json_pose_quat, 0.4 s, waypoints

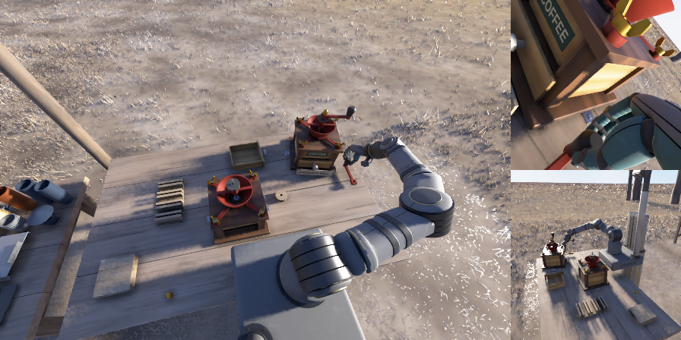R 462 -379 837, 1 0 -100, 98 19 1, 21, tips 15 24 106, 18 58 107, 4 56 107. Base. Head -11 54. Camera 11 143 1524, 57 -12 -81, -20 -98 0
{"arm": {"position": [0.462, -0.379, 0.837], "rotation": [0.002, 0.637, 0.771, 0.002], "gripper": 0.021, "thumb": [0.015, 0.024, 0.106], "index": [0.018, 0.058, 0.107], "middle": [0.004, 0.056, 0.107]}, "base": [0.000, 0.000, 0.000], "head": [-0.200, 0.948]}

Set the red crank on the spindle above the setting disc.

{"arm": {"position": [0.450, -0.340, 0.987], "rotation": [0.002, 0.764, 0.646, 0.001], "gripper": 0.007, "thumb": [0.016, 0.051, 0.096], "index": [0.017, 0.048, 0.104], "middle": [0.004, 0.041, 0.101]}, "head": [-0.200, 0.945]}
